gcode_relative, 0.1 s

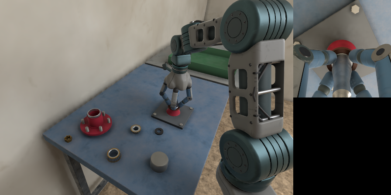R 505 -314 65, 0 0 -100, -91 -42 0, 31, tips 0 -25 157, 28 0 158, 0 24 157, -27 0 158. Base. Camera 212 233 534, 52 -62 -59, -76 -65 2

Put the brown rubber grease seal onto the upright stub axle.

G91 G1 X0.0 Y0.0 Z3.6 A0.0 B0.0 C0.0 S33.4
M100 (thumb) 0.0 -3.6 0.1
M100 (index) 1.9 0.0 0.0
M100 (middle) 0.0 4.0 0.1
M100 (ring) -3.0 0.0 0.0
